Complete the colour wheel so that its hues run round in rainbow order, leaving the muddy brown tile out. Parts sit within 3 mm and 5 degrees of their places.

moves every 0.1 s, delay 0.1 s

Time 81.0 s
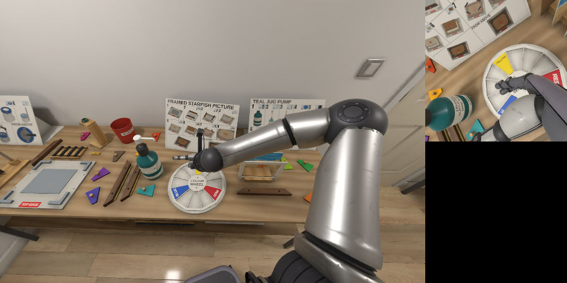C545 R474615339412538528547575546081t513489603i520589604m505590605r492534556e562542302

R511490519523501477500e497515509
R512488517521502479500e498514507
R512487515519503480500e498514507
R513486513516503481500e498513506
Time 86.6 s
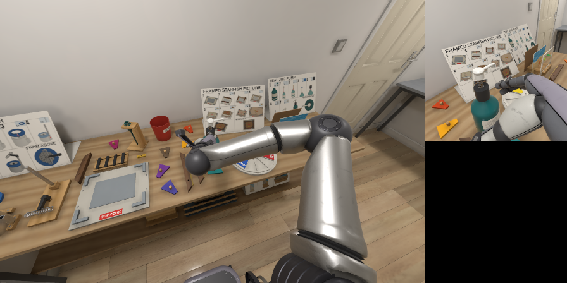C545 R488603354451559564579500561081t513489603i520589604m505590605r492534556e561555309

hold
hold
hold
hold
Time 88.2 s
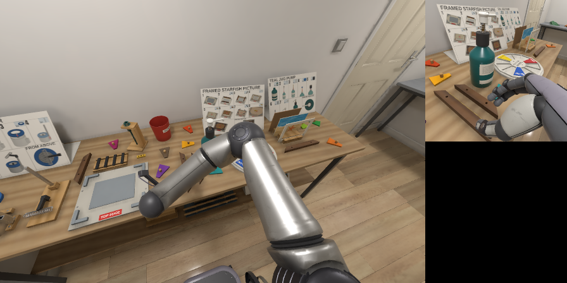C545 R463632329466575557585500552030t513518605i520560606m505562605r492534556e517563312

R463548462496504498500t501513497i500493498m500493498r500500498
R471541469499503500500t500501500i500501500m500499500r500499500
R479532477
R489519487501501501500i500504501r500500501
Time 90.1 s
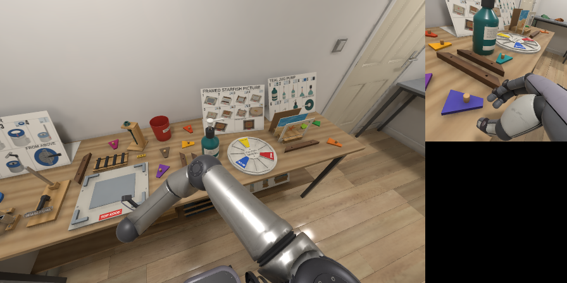C545 R448656321472578555589500546025t513520604i520558605m505558605r492534556e497581303

R503511536
R502514527
R501516519
R500517510
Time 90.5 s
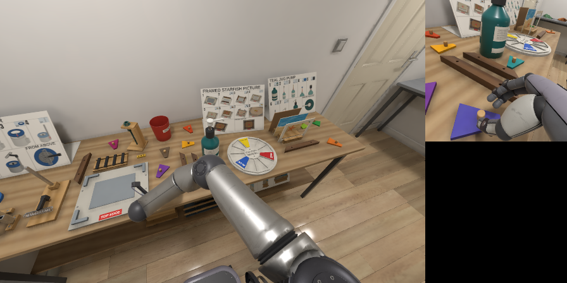C545 R449660335472578555589500546025t513520604i520558605m505558605r492534556e500584304

R500516504
R500514500
R500511499
R500507499
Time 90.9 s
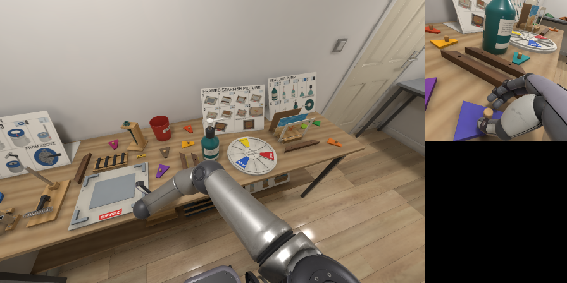C545 R449666338471578555589500546025t513520604i520558605m505558605r492534556e499588303

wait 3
Rm500501500
hold
R500500499
hold
hold
Rt500505500i500495500m500496500
hold
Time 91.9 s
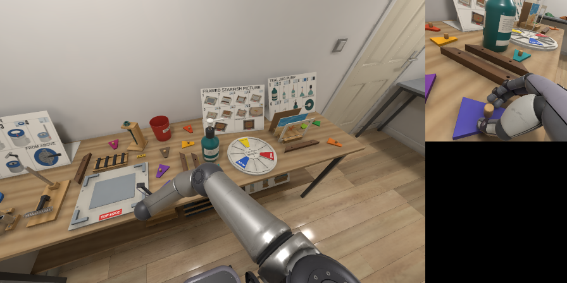C545 R449668337471578555589500546026t513520605i520558605m505559605r492534556e498589302

Rt500505500i500494500m500496500
Rt500504500i500494500m500495500
Rt500504500i500494500
Rt500504500i500494500m500495500
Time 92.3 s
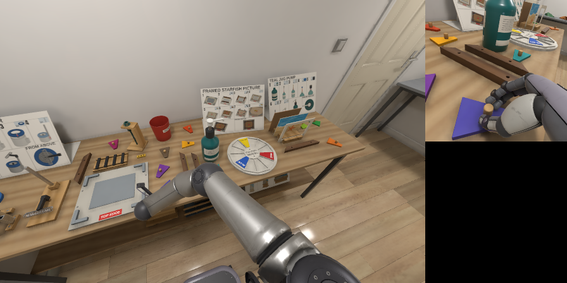C545 R449668337471578555589500546015t513526605i520552606m506555605r492534556e498589302

Ri500497500m500495500
Rt500499500i500499499m500495500
Rm500495500
Rt500505499i499495499m499500500
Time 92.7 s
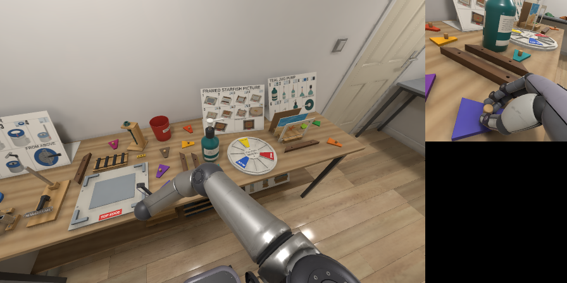C545 R449668337471578555589500546010t513527605i520549606m506550605r492534556e498589302

Rt501511497i499494499m499499499r500500498
Rt501512497
R500500500m500498499r500500497
Ri499494498
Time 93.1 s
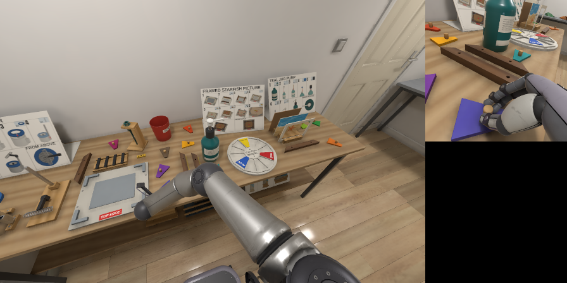C545 R449668337471578555589500546008t513527605i520548606m505549605r492534554e498589302

Rr500500498
Rr500500498
hold
Rt501508498i499495498r500500498
Ri499496499r500498499
hold
hold
Rr500499499
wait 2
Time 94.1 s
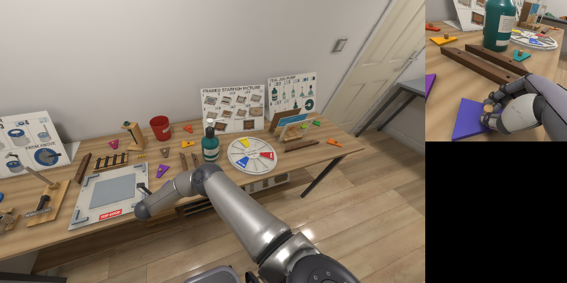C545 R449668338471578555589500546008t513528605i521548606m505549605r492532550e498589302

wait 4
R500491500
R500483500500498500500
R501477500500492500500
R502476499500483500500
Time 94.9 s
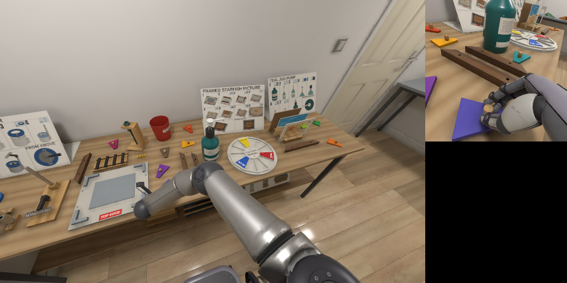C545 R449666338471578555588500547008t513528605i521548606m505549605r492532549e499587303

R503475499500474501500
R505474499500468501500
R506475498499464501500
R507478497499462501500e541464514
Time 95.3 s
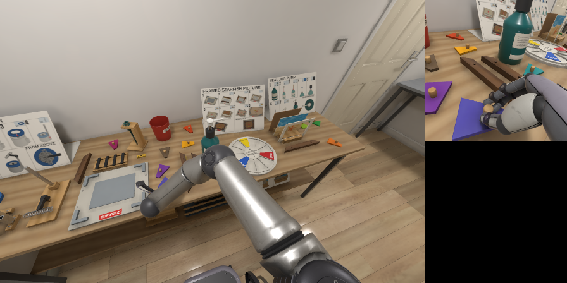C545 R450657337457578545573500569008t513528605i521548606m505549605r492532549e507576309

R508482496499462501500e542470511
R508485495499462501500e542474508
R508488494499463501500e542480506
R508491494499464500500
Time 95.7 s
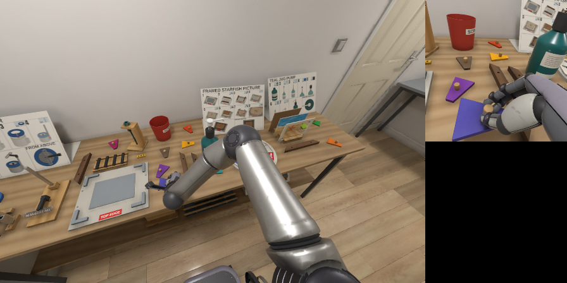C545 R451650336440578520534502594008t513528605i521548606m505549605r492532549e521564313

R507494495499470500500
R506496496499478500500
R503498497500487500500
R501499498500494500500
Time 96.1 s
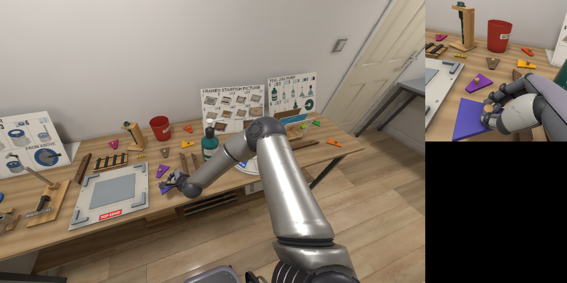C545 R454648333437578495496503600008t513528605i521548606m505549605r492532549e533560314

hold
hold
hold
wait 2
R499499500
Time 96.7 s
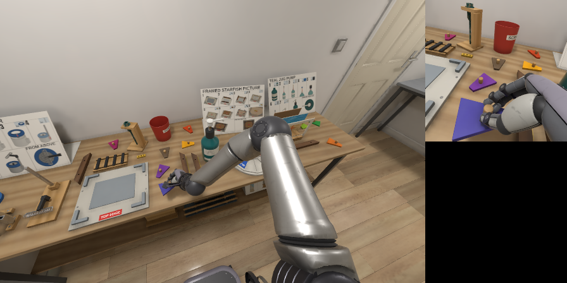C545 R454648333437578492491503600008t513528605i521548606m505549605r492532549e534560314

hold
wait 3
B500496500
B501489500
B502481500
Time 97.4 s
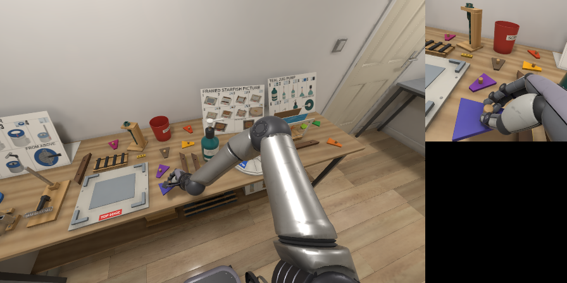C545 R454648333438578492491503600008t513528605i521548606m505549605r492532549e535560314

B502473500
B503465500
B504458500
B504453500
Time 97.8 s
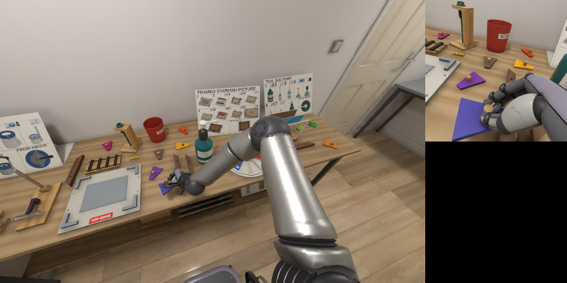C545 R454648333438578492491503600008t513528605i521548606m505549605r492532549e535560314

B504447500
B505442500
B505437499
B506434499
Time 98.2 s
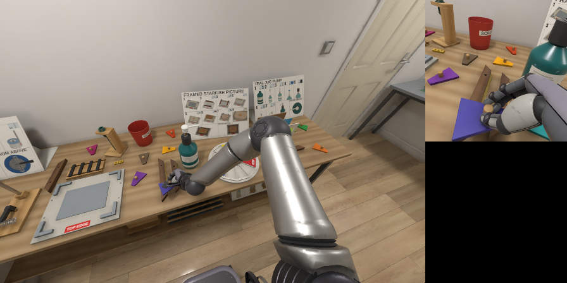C545 R454648333438578492491503600008t513528605i521548606m505549605r492532549e535560314

B506432500
B506430500
B506429500
B506429500
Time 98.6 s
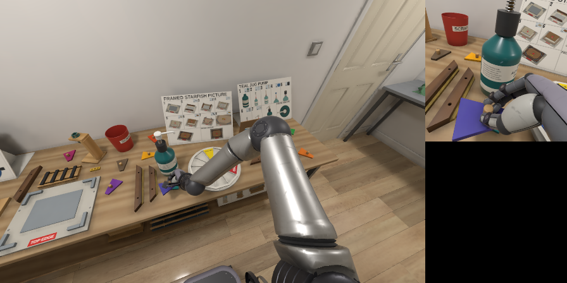C545 R454648333437578492491503600008t513528605i521548606m505549605r492532549e535560314

B506430500
B506432500
B506435500
B505438499
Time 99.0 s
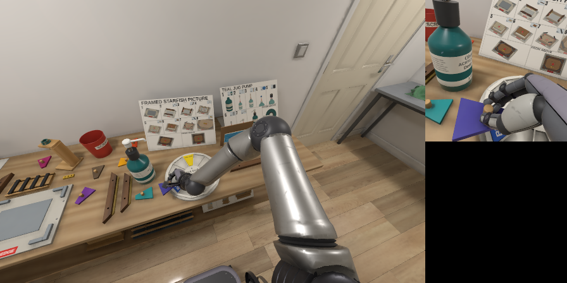C545 R454648333437578492491503600008t513528605i521548606m505549605r492532549e534560314

B505442499
B504448500
B504454500
B503461500
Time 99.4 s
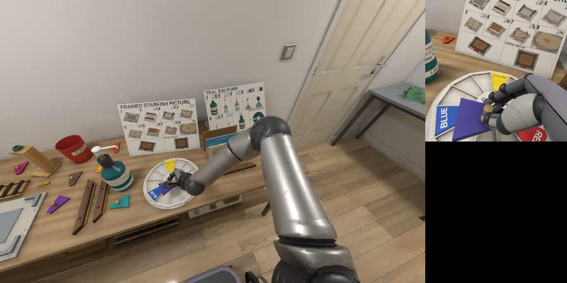C545 R454648333437577492491503600008t513528605i521548606m505549605r492532549e534560314

B503467500
B502475500
B502482500
B501490500
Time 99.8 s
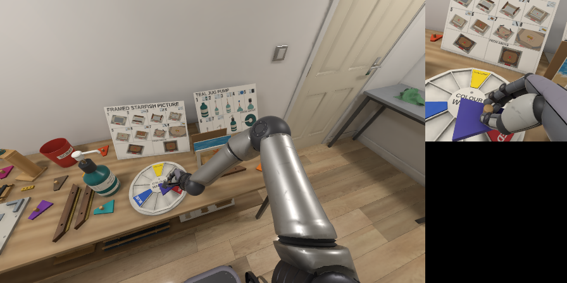C545 R454648333437578492491503600008t513528605i521548606m505549605r492532549e533560314

hold
hold
hold
hold
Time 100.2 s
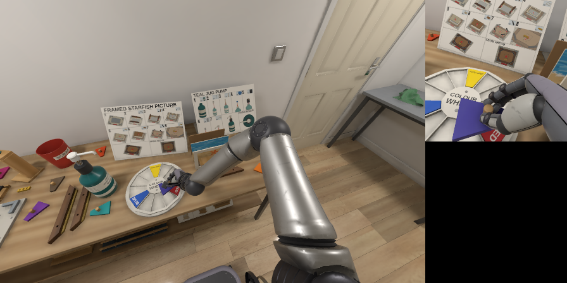C545 R454648333437578492491503600008t513528605i521548606m505549605r492532549e534560314

hold
R493498496500495500500
R485497493500489500500
R475497489500481501500
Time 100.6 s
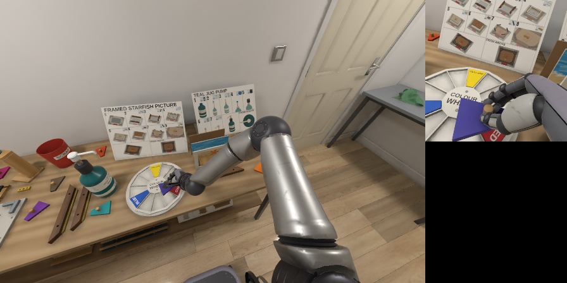C545 R454648333438578491490503599008t513528605i521548606m505549605r492532549e534560314

R470497486499474501500
R468498486499469501500
R469499487499467501500
R474503489499467500500
